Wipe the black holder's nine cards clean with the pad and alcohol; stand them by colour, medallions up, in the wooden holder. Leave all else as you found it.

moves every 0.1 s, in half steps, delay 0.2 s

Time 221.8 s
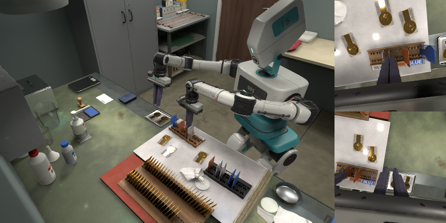C537 R478692517486598485428500569016e525660582 L522717494492599493433500574001e572639439

L501500502500500500512
hold
hold
hold
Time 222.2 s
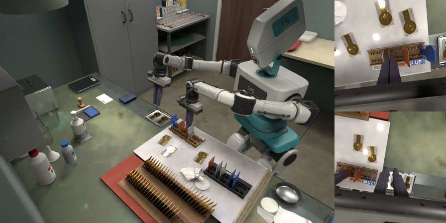C537 R478692517486598485428500569016e525660582 L522717494492599492433500574001e572639440

L500496500
L500478500
L501456497
L504442485
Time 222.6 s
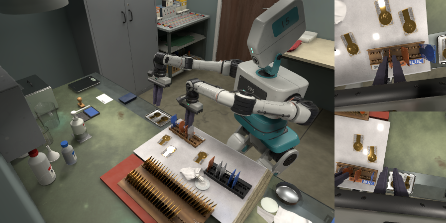C537 R478692517486598485428500569016e525660582 L522716495492599493433500574013e572639440

L511442469501498502500
L522462442499498503500
L531488417497496502500e530476422
L534502406497496502500e536482414
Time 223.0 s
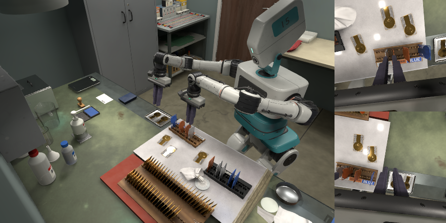C537 R478692517486598485428500569016e525660582 L524705490491599493432499574013e574634436

L535504405498496504500e541488413
L535504405498496504500e547492416
L537504404497498502500
L535504405497498502500
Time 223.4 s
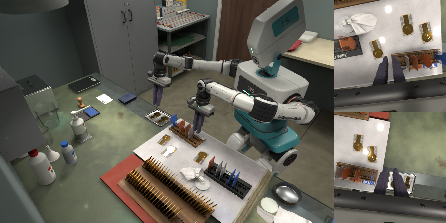C537 R478691517486598485428500569016e525660582 L531705469488599491430498572013e582630417

L535504405497496502500
L535504405497496502500e564502434
L535504407497496502500e566502440
L530504425497498502500
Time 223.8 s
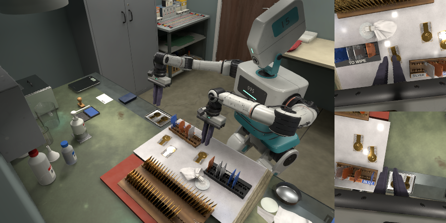C537 R478691517486598485428500569016e525660582 L539706448485598489429497570013e594631399

L520502446497498502500
L508502473
L502500492
hold
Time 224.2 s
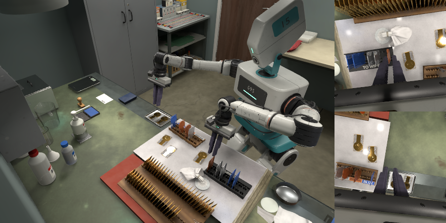C537 R478691517486598485428500569016e525660582 L545706433483598487428497569013e607632388

hold
L501510497
L500520493
L499534496
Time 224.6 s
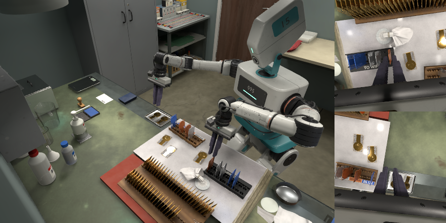C537 R478692517486598485428500569016e525660582 L545706433484598487428497569013e607632388

L497544499
L495542503
L495530503
hold
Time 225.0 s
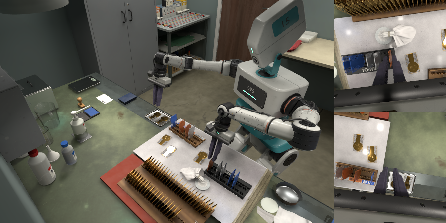C537 R478692517486598485428500569016e525660582 L544714432484598487427497569013e606635387

L501504502
hold
L500500500500500500487
hold
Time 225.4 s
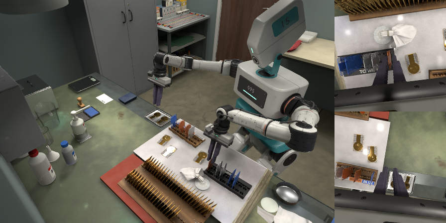C537 R478691517486598485428500569016e525660582 L544717433484598487428497569013e605637387

hold
hold
hold
hold
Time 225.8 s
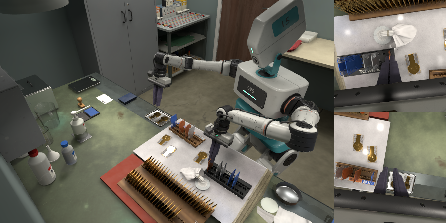C537 R478691517486598485428500569016e525660582 L544717433484598487428497569001e605637387

hold
hold
L500486500
R502500499499502498500 L500468500e506480506
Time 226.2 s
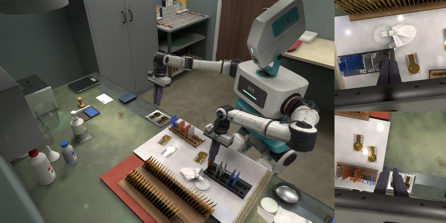C537 R478692517486598485428500569016e525660582 L544717433484598487428497569001e605637387

R513498491492504491500e501494504 L503442501499500498500e505484504
R527494480482508481500e503492508 L505418504e511464509
R543490467471516467500e504502509 L503408505502498499500e516452513
R555488456464520457500 L501408512506500501500e517462508
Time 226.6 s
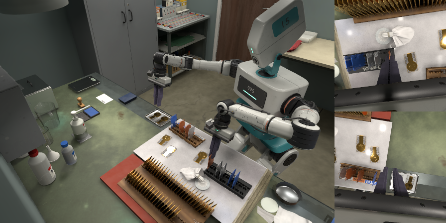C537 R480691516490598481430507571016e525659583 L545708433485598486428498569001e606635388

R559486451460520454500 L493434522523500509500e529494486
R561484450459522453500 L484462530542500516500e543524464
R559482451461522452500 L478480536552500521500e551546454
R557480452459520453500 L474484541556500523500e554554455
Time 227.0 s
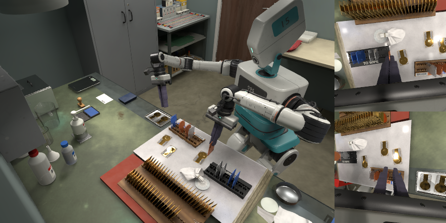C537 R492688506515588455449546573016e526662585 L544691437480598498428487568001e611628388

R556478454459520453500 L475484543559500523500
R554476455459520453500 L477480542560498522500
R551476454460522454500 L478478539560498522500
R551476457460522454500 L477478537560500525500
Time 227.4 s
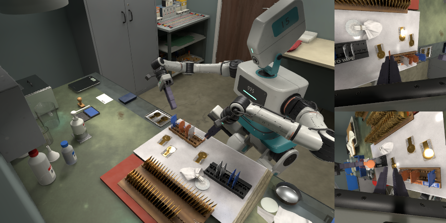C537 R504684495533561428483579559016e529673592 L538687445464585538433448553001e622639378

R549476458459520453500 L477476537560500525500
R546476460460520454500 L477474534559500523500
R534480468468516463500 L479472533559500523500
R523484477476512475500 L479472530557498525500
